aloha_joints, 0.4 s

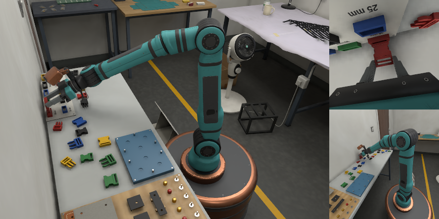R joints 51 2 116 96 24 -107, 613 -529 927, 84 -38 -39, 41 91 0, 46. Base. Camera 1007 482 1632, -61 -51 -60, -66 75 4
[0.883, 0.035, 2.021, 1.675, 0.425, -1.874, 0.42, 0.000, 0.000, 0.000]

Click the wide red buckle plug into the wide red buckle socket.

[0.883, 0.039, 2.028, 1.697, 0.426, -1.898, 0.56, 0.000, 0.000, 0.000]
